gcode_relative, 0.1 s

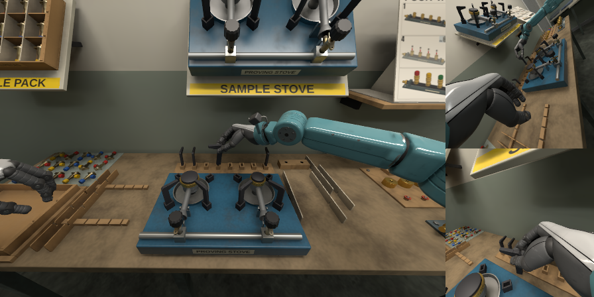R 626 10 174, -9 75 -65, 98 17 6, 4, tips 15 36 124, 21 54 125, 4 56 125. L 409 385 182, 17 -20 -97, -65 72 -26, 22, tips 15 -28 124, 21 -65 125, 5 -65 125. Base. Head 0 33. Camera 212 0 437, 84 0 -54, 0 -100 0

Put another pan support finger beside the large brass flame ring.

T1 G91 G1 X-4.5 Y4.9 Z-0.8 A0.3 B0.3 C5.5 S0.0
T2 G91 G1 X0.0 Y0.0 Z0.0 A0.0 B0.0 C0.0 S21.9
